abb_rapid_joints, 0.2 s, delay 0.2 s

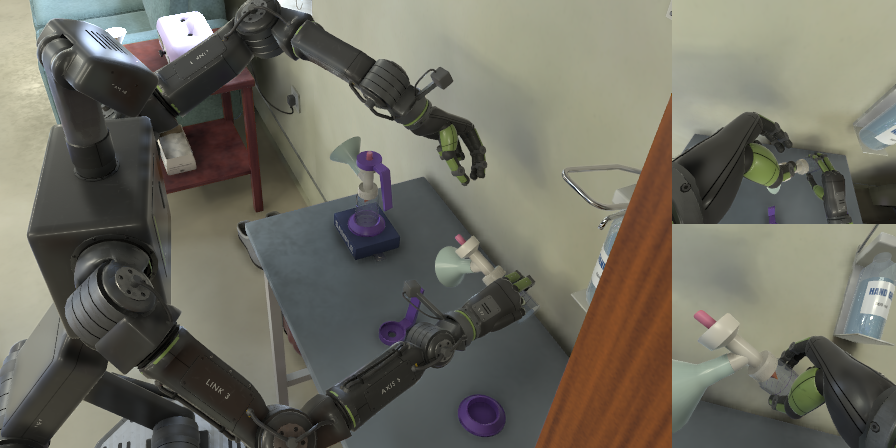R joints 45 27 -45 73 18 -6 48, 709 -114 142, 62 51 -59, 68 1 73, 44, tips 14 17 124, 25 76 125, 7 76 125, -10 42 56, -22 42 51. L joints 119 16 -107 78 -98 58 -61, 636 -16 357, 26 -60 -75, -82 -55 16, 20, tips 16 -29 124, 23 -64 126, 7 -65 125, -10 -40 66, -22 -39 59. Torso joints 408. Base. Camera 242 -894 1095, 13 73 -68, 98 -17 0
T_ROB_R: MoveAbsJ [44.8,27.1,-44.9,72.7,18.2,-6.4,48.3], vmax, fine, tool0;
T_ROB_R: g_MoveTo 44.1;
T_ROB_R: Set_thumb [14.3,16.7,124.3];
T_ROB_R: Set_index [24.5,75.7,125.4];
T_ROB_R: Set_middle [6.6,75.9,125.0];
T_ROB_R: Set_ring [-10.0,42.5,56.1];
T_ROB_R: Set_little [-21.9,41.6,51.0];
T_ROB_L: MoveAbsJ [118.9,16.2,-106.9,78.1,-98.4,58.4,-60.6], vmax, fine, tool0;
T_ROB_L: g_MoveTo 20.2;
T_ROB_L: Set_thumb [15.6,-29.3,124.0];
T_ROB_L: Set_index [23.4,-64.1,125.7];
T_ROB_L: Set_middle [6.5,-64.9,124.9];
T_ROB_L: Set_ring [-9.6,-40.2,65.8];
T_ROB_L: Set_little [-21.7,-38.9,59.2];
Set_torso [407.6];
Set_base [0.0,0.0,0.0];

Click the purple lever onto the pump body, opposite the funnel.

T_ROB_R: MoveAbsJ [45.9,36.4,-50.9,74.8,35.8,-5.2,60.8], vmax, fine, tool0;
T_ROB_R: g_MoveTo 29.2;
T_ROB_R: Set_thumb [20.3,52.7,113.3];
T_ROB_R: Set_index [21.8,56.8,121.2];
T_ROB_R: Set_middle [5.2,58.6,120.0];
T_ROB_R: Set_ring [-10.1,42.6,56.0];
T_ROB_R: Set_little [-21.6,41.6,50.9];
T_ROB_L: MoveAbsJ [118.2,19.7,-110.5,88.8,-102.5,56.2,-54.1], vmax, fine, tool0;
T_ROB_L: g_MoveTo 20.1;
T_ROB_L: Set_thumb [15.4,-29.2,124.0];
T_ROB_L: Set_index [23.3,-64.0,125.7];
T_ROB_L: Set_middle [6.6,-65.7,125.6];
T_ROB_L: Set_ring [-9.6,-40.2,65.3];
T_ROB_L: Set_little [-21.4,-39.0,58.7];
Set_torso [406.6];
Set_base [0.1,-0.1,0.0];
